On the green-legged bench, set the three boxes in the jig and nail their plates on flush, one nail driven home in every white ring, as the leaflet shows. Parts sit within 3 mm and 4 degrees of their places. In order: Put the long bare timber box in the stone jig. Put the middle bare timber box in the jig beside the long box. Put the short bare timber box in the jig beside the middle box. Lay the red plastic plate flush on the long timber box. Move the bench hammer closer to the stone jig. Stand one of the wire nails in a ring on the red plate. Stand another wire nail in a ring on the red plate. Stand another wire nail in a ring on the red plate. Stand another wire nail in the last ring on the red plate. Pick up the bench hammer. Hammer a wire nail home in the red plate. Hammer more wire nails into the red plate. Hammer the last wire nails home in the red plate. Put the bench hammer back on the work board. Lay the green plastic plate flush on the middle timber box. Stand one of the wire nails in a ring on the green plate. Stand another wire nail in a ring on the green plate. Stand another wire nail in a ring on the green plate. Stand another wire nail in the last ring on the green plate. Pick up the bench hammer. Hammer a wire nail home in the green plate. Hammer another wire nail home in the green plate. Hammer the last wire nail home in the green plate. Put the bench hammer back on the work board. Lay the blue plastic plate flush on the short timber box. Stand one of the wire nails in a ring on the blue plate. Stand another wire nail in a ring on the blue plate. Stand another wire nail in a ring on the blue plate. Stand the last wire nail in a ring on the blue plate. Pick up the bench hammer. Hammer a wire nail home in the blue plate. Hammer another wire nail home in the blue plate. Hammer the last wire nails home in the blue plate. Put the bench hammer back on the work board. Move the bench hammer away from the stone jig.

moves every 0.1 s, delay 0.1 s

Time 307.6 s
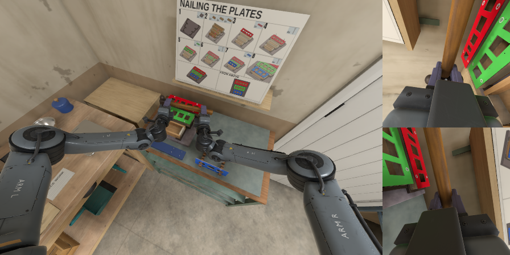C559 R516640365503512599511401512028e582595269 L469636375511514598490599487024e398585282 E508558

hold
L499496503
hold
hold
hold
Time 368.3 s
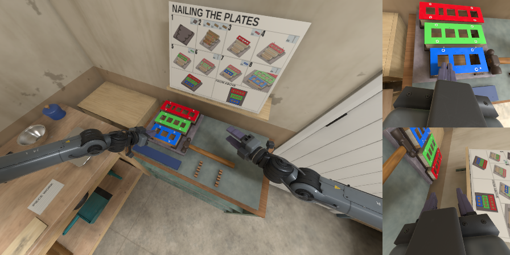C559 R541627318443526578485404521050e636575224 L450658336543569558581500441002e365578254 E508558

L499508497
L499508497498500502500
hold
hold
hold
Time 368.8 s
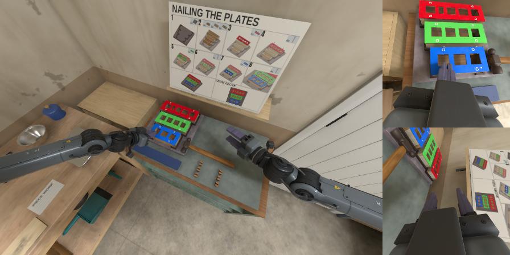C559 R541627318443526578485404521050e636575224 L450658336542570558581500441002e365578254 E508558

hold
hold
L500506497499500501500
L500505498
L500504499499500500500
L500503499500500500512
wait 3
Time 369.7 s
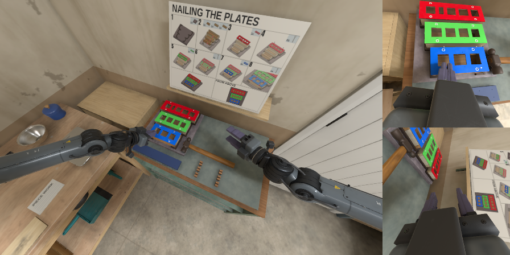C559 R541627318443526578485404521050e636575224 L450658336542569558581501441002e365578254 E508558

L500501500
hold
hold
hold
L500492500
L501484500499501500530
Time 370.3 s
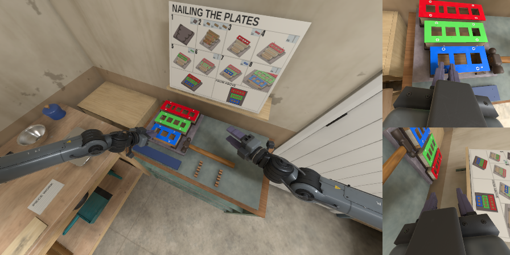C559 R541627318443526578485404521050e636575224 L450659336542570558581501441014e365578255 E508558

L507483499498505504500
L513486498497510507500
L517492498496513509500
L518496498495514510500
L518496497495515510500e520486525
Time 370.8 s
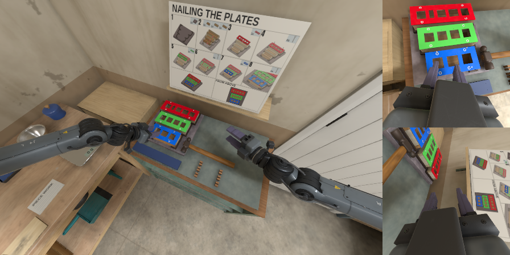C559 R541627318443526578485404521050e636575224 L455652335542576549572505431044e367574259 E508558

L517497497495515510500
L517497497495514511500
L517497497495514511500
L517496498495515510500
L516497497495515510500
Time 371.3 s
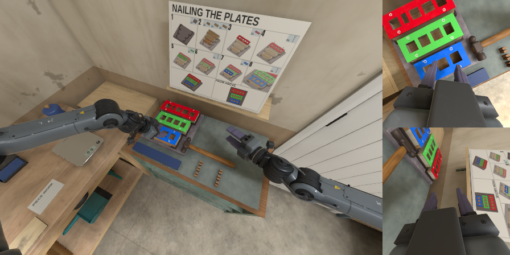C559 R541627318443526578485404521050e636575224 L464650333537588530548509413044e380567272 E508558

L517497497496514510500
L517497497495514510500
L516496497495514510500
L516496498496514510500
L516496498496515510500
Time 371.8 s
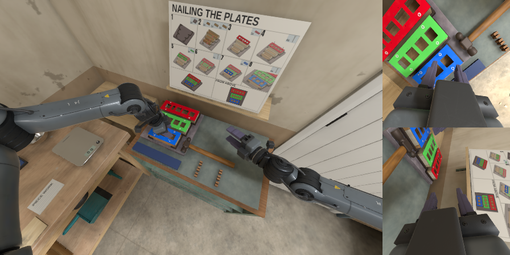C559 R541627318443526578485404521050e636575224 L474648332524596511518507402044e401560285 E508558

L516496498495515511500e541484513
L515496498495514511500
L515496498495514510500
L516497497495514510500
L516497497496515510500
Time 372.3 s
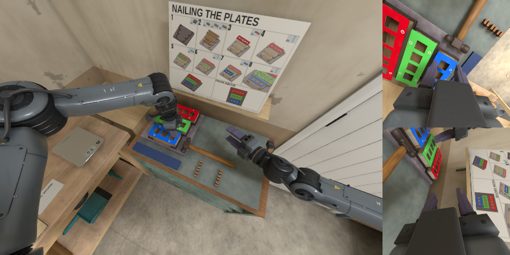C559 R541627318443526578485404521050e636575224 L483646331506600498489498401044e425553291 E508558

L518499497496515510500e553488500
L519503495495514510500e557491497
L523511491496512509500e552502496
L525522486497510507500e544513496
L522528484499506504500
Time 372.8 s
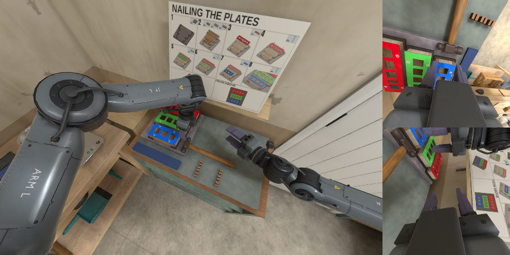C559 R541627318443526578485404521050e636575224 L493647328488599491466487407044e448551290 E508558

L518528485
L512520489
L507512493
L504506498
hold
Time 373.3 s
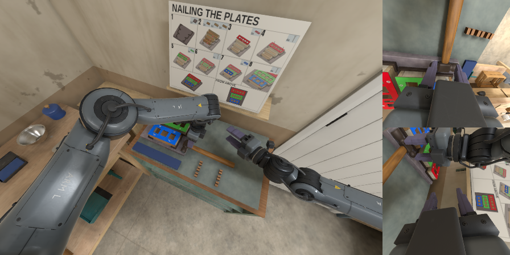C559 R541627318443526578485404521050e636575224 L502659321484598490462485409044e458559289 E508558

L500500500
hold
hold
L501506499
L501513498499500500500
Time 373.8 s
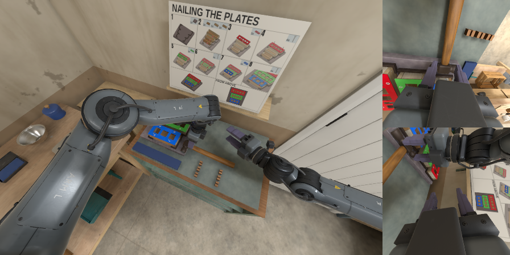C559 R541627318443526578485404521050e636575224 L502659321484598490462485409044e458559289 E508558

L500519497
L499521498
L498522498
L497521498
L495516499
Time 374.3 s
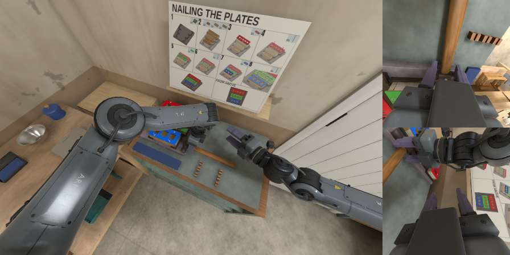C559 R541627318443526578485404522050e636575224 L502671320484598489462484409044e459567290 E508558

L494510501
hold
hold
L500500500500500500460
L500500499500500500460
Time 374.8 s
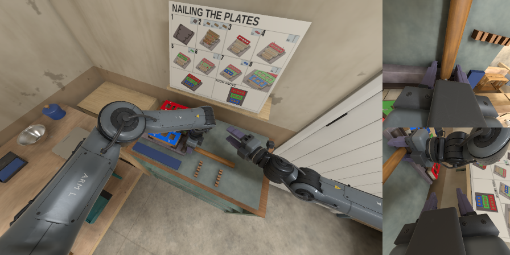C559 R541627318443526578485404521050e636575224 L500674320484598490462484409044e458569290 E508558

L500500500500500500460
hold
L500500500
L500500500500500500463
hold
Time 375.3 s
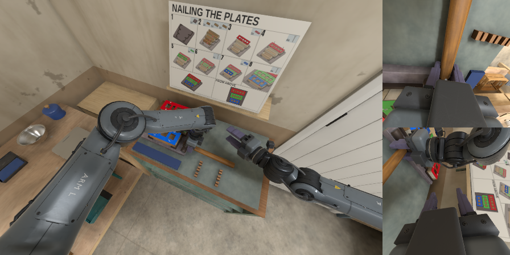C559 R541627318443526578485404521050e636575224 L500674320484598490462484409025e458569290 E508558

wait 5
L499500500
hold
hold
L499491500
L499481500
L499465501501500500500e493474500
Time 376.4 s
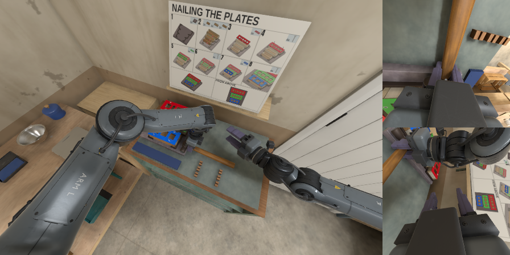C559 R541627318443526578485404522050e636575224 L500672320484598489462484409024e458568290 E508558

L498454503502500500500e489466499
L493459509507500497500e475469501
L485471514512501494500e459474502
L481481517515501492500e452480501
L481487517516501491500e453486499
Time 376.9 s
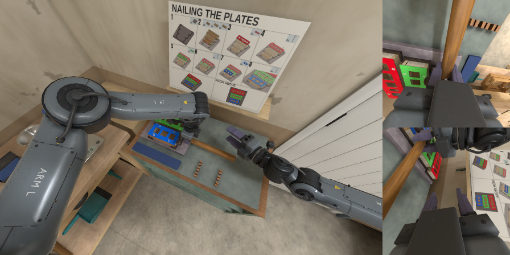C559 R541627318443526578485404522050e636575224 L495654324490599504461500408024e445553291 E508558

L483488517516501491500e455489497
L483488517516501491500e458491495
L482488517516501491500
L481488516517501492500
L481488516517501492500
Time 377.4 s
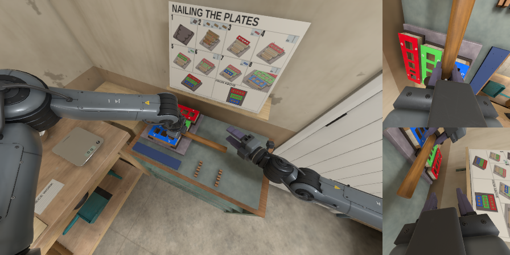C559 R541627318443526578485404521050e636575224 L485648333507594535462535414024e421548289 E508558

L481488517516501492500
L481487517516501492500
R500500501 L482487516516501491500e455516484
R499502504501503501500 L482487516516501491500e455521482
R499504508501508501500 L481488516517501491500e456525479
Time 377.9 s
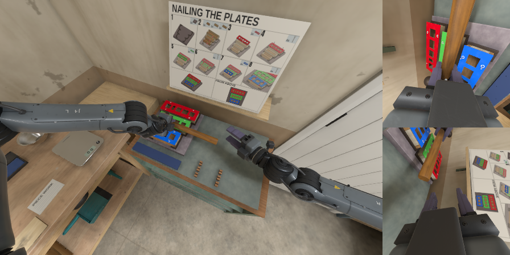C559 R541627319445526579486403521050e636576225 L474641343523574564469568433024e393554280 E508558

R499506513502512502500 L481487516517501492500e458527476
R498508516503515503500 L483487516517501492500e465526477
R499509517503517503500 L489487517517501492500e474527481
R500509517503518503500 L496489517517500492500e485526489
R500508517502518503500 L512492517517498494500
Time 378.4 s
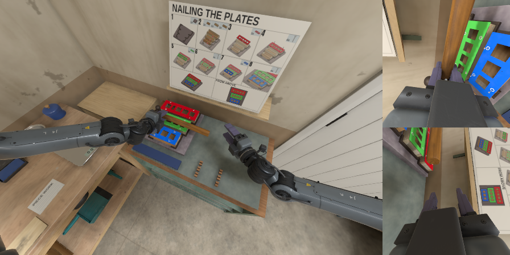C559 R540632327468520593496402520050e628585237 L466634352533546583481589459024e377568270 E508558

R500509517502518503500 L528497517516496496500
R501509517503518503500 L542501518515494497500
R500509515503517502500 L549504516513494498500e557519536
R500508514503517502500 L547505513511495499500e559515531
R499508513502516502500 L540503511510496499500e554513524
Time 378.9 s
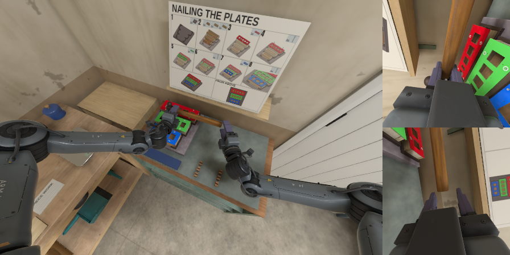C559 R540637335499515599507401515050e611600251 L486636361524521595488597481024e400579285 E508558

R499506510502512502500 L529502507507497499500
R499503507502508501500e481516506 L519500504504499500500
L510500502502500500500
R500501501
hold
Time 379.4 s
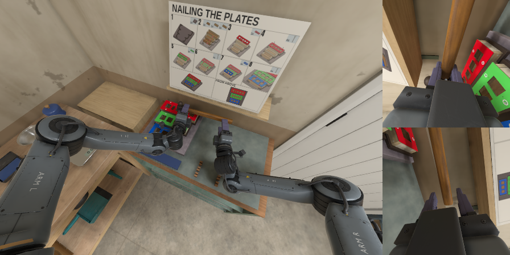C559 R540639338511513599511401512050e602607255 L494637364521514597489599488024e412581289 E508558

hold
hold
R500499501500500501500
hold
R500500500 L501498501
hold
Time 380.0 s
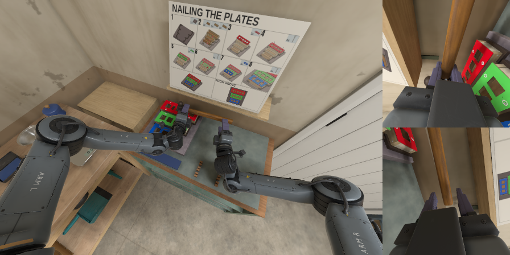C559 R540639339511513599512401512050e602607255 L495637363521514597489599488024e412581289 E508558

hold
hold
B496501500
B485504500
B471509500
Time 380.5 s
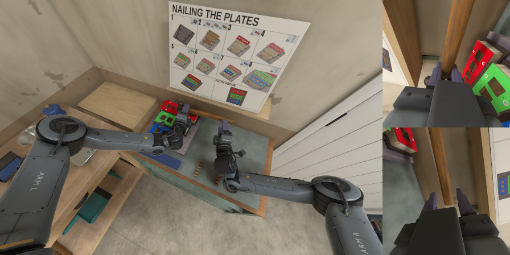C559 R540639339511513599511401512050e602607255 L495636364521514597489599488024e412582289 E508558

B458513500
B450515500
B447515501
B450514501
B458512500
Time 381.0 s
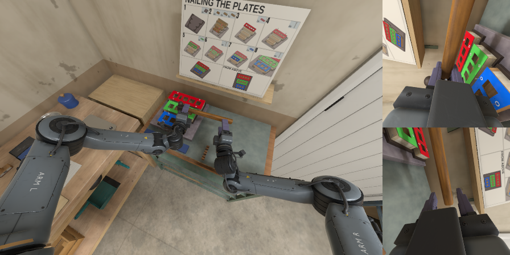C559 R540639338511513599511401512050e603607257 L495636363521514597489599488024e414581292 E508558

B470509500
R501498504 B485505500
hold
hold
hold
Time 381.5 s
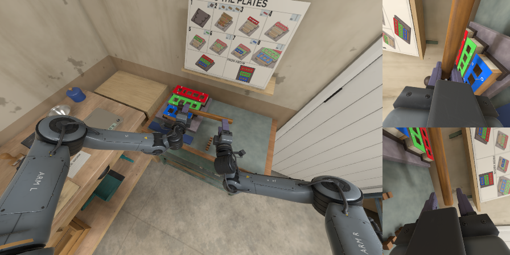C559 R540639339511513599511401512050e602607254 L495636364521514597489599488024e412581289 E508558

hold
hold
hold
hold
R500500508500501500500
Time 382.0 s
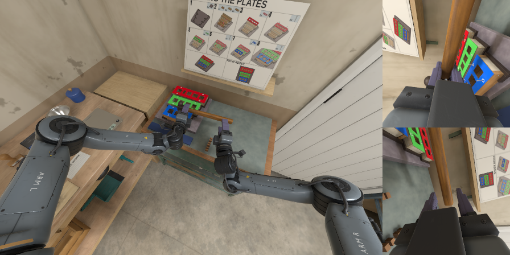C559 R540639339511513599511401512050e602607254 L495636364521514597489599488024e412581289 E508558

R500501514
R500502520500501500500
R502502524
R503502520
R503502513
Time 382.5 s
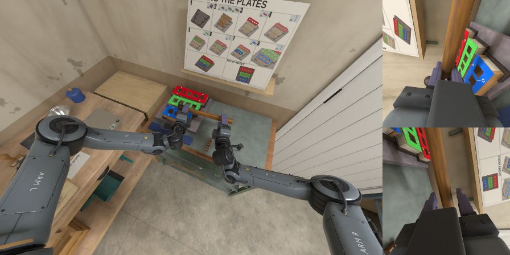C559 R540640348513513598512401511050e601607255 L495636364521514597489599488024e412581289 E508558

R501501506499500500500
hold
hold
R500500501500500500460
R500500501500500500460
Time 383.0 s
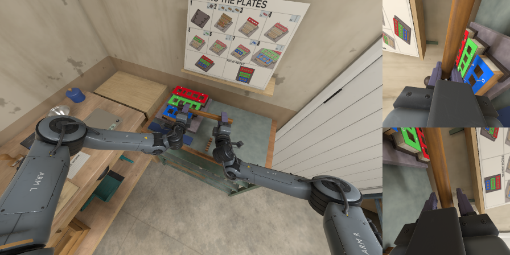C559 R541640350513514598512401512050e601607255 L495636364521514597489599488024e412581289 E508558

R500500500500499500460
hold
R500500500500500500500
R500499501500500500464
hold
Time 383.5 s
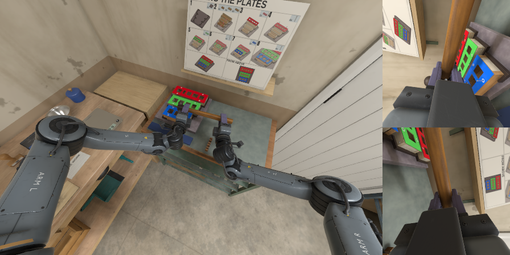C559 R541640350512514598511401512029e602607255 L495636364521514597489599488024e412581289 E508558

hold
R500500500
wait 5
L500499500
R499499501
hold
hold
R501487507503500506500e502495501 L503477505503500506500
R502482510504499508500 L504467506505499508500
